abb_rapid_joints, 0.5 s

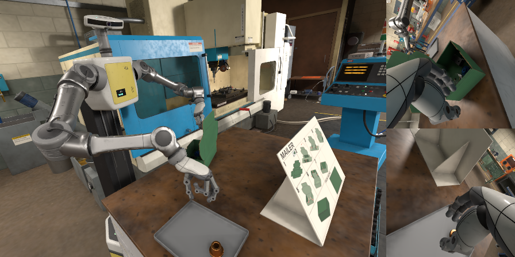R joints 31 58 -41 93 38 -55 31, 697 -431 971, 1 -14 -99, 99 13 -1, 44, tips 14 21 134, 26 81 135, 7 81 135, -11 43 71. L joints 27 55 -44 126 62 -55 -39, 541 168 991, 37 -1 -93, 5 100 1, 30, tips 15 -27 134, 25 -74 135, 6 -74 135, -11 -75 132. Torso joints 874. Base. Camera 867 -887 1404, -33 87 -36, 94 32 -9
T_ROB_R: MoveAbsJ [31.3,57.7,-41.2,93.2,38.3,-55.0,31.2], vmax, fine, tool0;
T_ROB_R: g_MoveTo 43.7;
T_ROB_R: Set_thumb [13.7,20.9,134.1];
T_ROB_R: Set_index [25.5,80.8,135.3];
T_ROB_R: Set_middle [6.8,80.7,135.5];
T_ROB_R: Set_ring [-11.0,43.2,71.3];
T_ROB_L: MoveAbsJ [27.3,55.0,-44.1,125.7,61.7,-54.8,-39.1], vmax, fine, tool0;
T_ROB_L: g_MoveTo 30.2;
T_ROB_L: Set_thumb [14.8,-27.3,133.9];
T_ROB_L: Set_index [24.9,-73.6,135.3];
T_ROB_L: Set_middle [6.3,-73.7,135.5];
T_ROB_L: Set_ring [-11.2,-74.5,131.7];
Set_torso [874.2];
Set_base [0.0,0.0,0.0];

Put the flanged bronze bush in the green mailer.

T_ROB_R: MoveAbsJ [39.2,54.0,-44.8,70.2,47.0,-44.2,16.5], vmax, fine, tool0;
T_ROB_R: Set_thumb [13.9,21.3,134.1];
T_ROB_R: Set_index [25.5,81.0,135.4];
T_ROB_R: Set_middle [6.8,80.1,135.5];
T_ROB_R: Set_ring [-11.0,43.4,70.9];
T_ROB_L: MoveAbsJ [27.3,55.1,-44.0,125.9,61.8,-54.9,-39.0], vmax, fine, tool0;
T_ROB_L: g_MoveTo 30.6;
T_ROB_L: Set_thumb [14.6,-27.4,133.9];
T_ROB_L: Set_index [24.7,-74.1,135.3];
T_ROB_L: Set_middle [6.3,-72.8,135.4];
Set_torso [873.1];
